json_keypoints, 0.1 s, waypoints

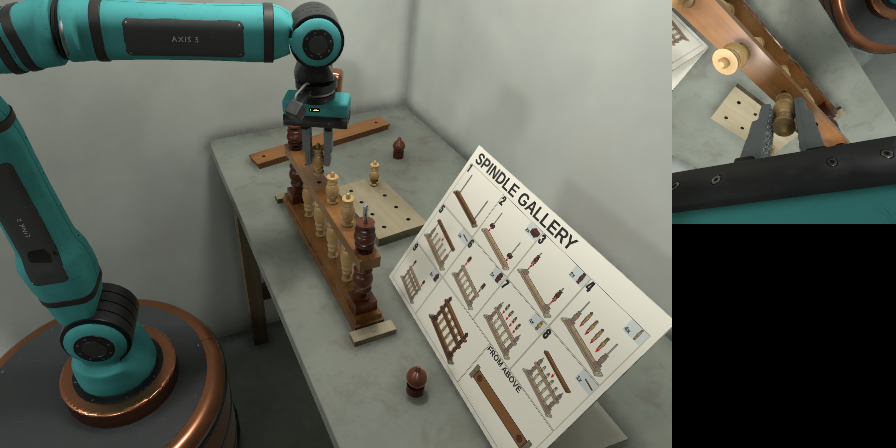R 541 -25 213, 0 0 -100, -95 33 0, 23. Camera 413 -864 718, 15 78 -61, 98 -19 0
{"arm": {"points": [540.4, -25.0, 333.3, 561.1, -31.8, 213.3, 520.1, -17.7, 213.2]}}

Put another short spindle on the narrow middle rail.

{"arm": {"points": [541.0, -26.1, 324.3, 551.4, -29.3, 204.3, 531.2, -22.3, 204.3]}}
